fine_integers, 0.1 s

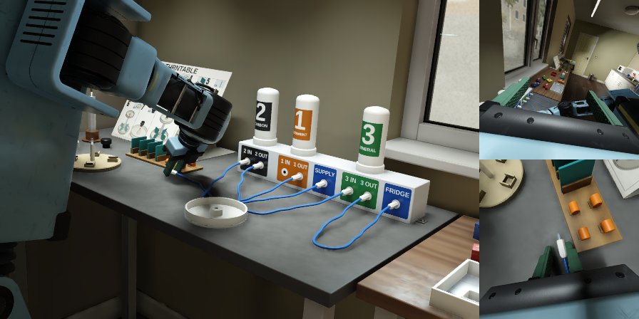R 591 61 16, 12 55 -83, 98 -22 -1, 26. L 431 49 578, 7 -99 -7, -100 -8 3, 110. Camera -562 -910 467, 81 52 -26, 56 -83 6
59135,6123,1565,-21083,-16793,-6363,2606,43124,4937,57803,13294,-11988,12093,11000

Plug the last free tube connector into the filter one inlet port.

59159,6488,1466,-21080,-16771,-6304,2594,43130,4972,57823,13289,-11989,12093,11000
